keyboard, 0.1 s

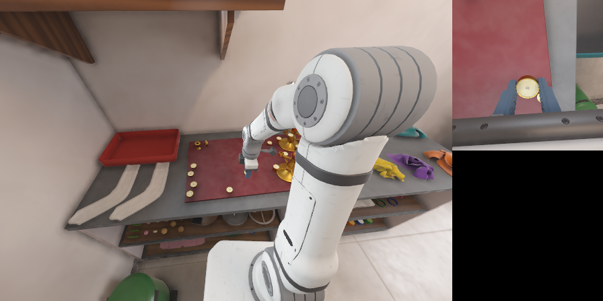R 98 563 426, -1 100 0, 3 0 -100, 30. Base. Camera 691, 0 70 71, 100 0 0

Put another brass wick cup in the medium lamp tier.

> d22 r6 w1 x30
